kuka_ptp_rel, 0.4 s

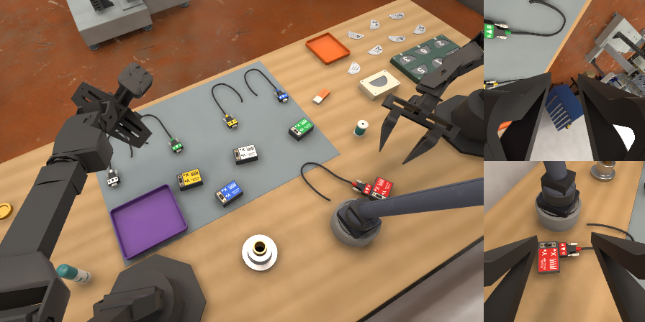R joints 71 -17 144 76 33 70, 67 -124 126, -31 73 -61, 88 46 11, 51. L joints 19 -21 131 2 23 -50, 419 343 189, 69 -25 -68, 70 46 55, 25. Camera -88 302 678, 47 -21 -86, -48 -88 -5

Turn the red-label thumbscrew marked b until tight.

END
